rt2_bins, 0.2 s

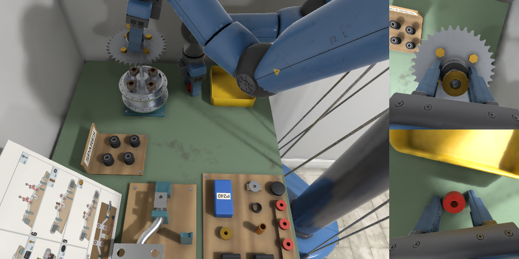R 465 -81 13, 0 0 -100, -67 74 0, 48. L 586 22 242, 23 8 -97, 33 -95 0, 48. Base. Camera 273 512 676, 16 -54 -83, -94 -33 4

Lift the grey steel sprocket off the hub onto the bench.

0 128 128 128 128 128 128 124 121 135 139 128 128 128 157 128 128 128
